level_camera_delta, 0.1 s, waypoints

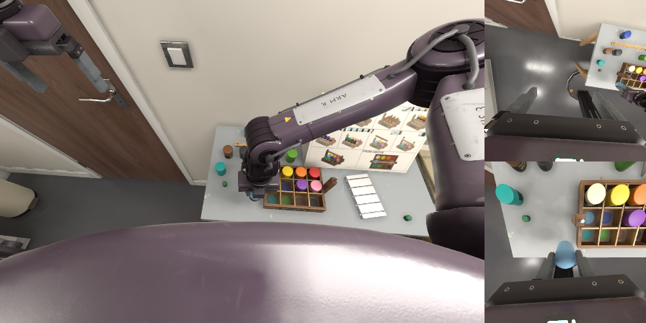R 45 596 201, 0 100 1, 100 0 1, 40. L -332 256 301, 0 100 0, 100 0 0, 110. Base. Head 0 62. Camera 728, 0 88 47, 100 0 0

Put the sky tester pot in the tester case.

R513493500500490500491 L500500500500500500500 B500500500 E500500
